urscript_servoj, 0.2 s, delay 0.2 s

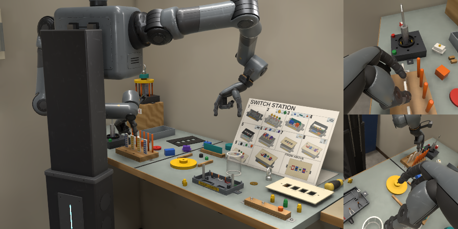R joints 52 99 -78 106 135 -70 -83, 352 -394 243, -31 -5 -95, 0 100 -5, 53, tips 17 -1 124, 28 94 125, 6 44 75, -13 40 66. L joints -7 15 -60 104 -34 -98 147, 375 76 103, 39 -17 -91, -17 -98 11, 15, tips 17 -25 124, 25 -68 125, 6 -44 75, -13 -40 67. Torso joints 895. Base. Camera -1152 -834 581, 89 41 -21, 42 -91 -1
servoj([0.9004, 1.7301, -1.3684, 1.8520, 2.3622, -1.2192, -1.4505]) # right
rq_move(113) # right
set_thumb([0.017, -0.001, 0.124]) # right
set_index([0.028, 0.094, 0.125]) # right
set_middle([0.006, 0.044, 0.075]) # right
set_ring([-0.013, 0.040, 0.066]) # right
servoj([-0.1157, 0.2702, -1.0482, 1.8134, -0.6001, -1.7129, 2.5628]) # left
rq_move(216) # left
set_thumb([0.017, -0.025, 0.124]) # left
set_index([0.025, -0.068, 0.125]) # left
set_middle([0.006, -0.044, 0.075]) # left
set_ring([-0.013, -0.040, 0.067]) # left
set_torso([0.895])
set_base([0.000, 0.000, 0.0000])

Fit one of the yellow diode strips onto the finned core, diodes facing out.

servoj([0.9002, 1.7311, -1.3685, 1.8527, 2.3628, -1.2188, -1.4514]) # right
servoj([-0.1185, 0.2701, -1.0510, 1.7786, -0.6027, -1.6834, 2.5840]) # left
rq_move(237) # left
set_thumb([0.017, -0.031, 0.124]) # left
set_index([0.025, -0.064, 0.125]) # left
set_middle([0.006, -0.044, 0.076]) # left
set_ring([-0.013, -0.039, 0.067]) # left
set_base([0.000, 0.000, -0.0002])
